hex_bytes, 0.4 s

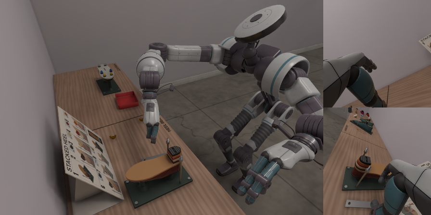R -49 610 679, 0 100 -3, -6 -3 -100, 35, tips 23 20 140, 23 96 142, 9 54 93. L 232 480 316, -50 78 -37, 63 62 46, 119, tips 21 14 152, 30 -130 154, 6 -130 154. Base. Camera 761, -2 56 83, 100 3 0

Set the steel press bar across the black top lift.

7E87D3C2C80680A433B40800800800800800800800800800800800800800800800000800800800800800800800800800800800800
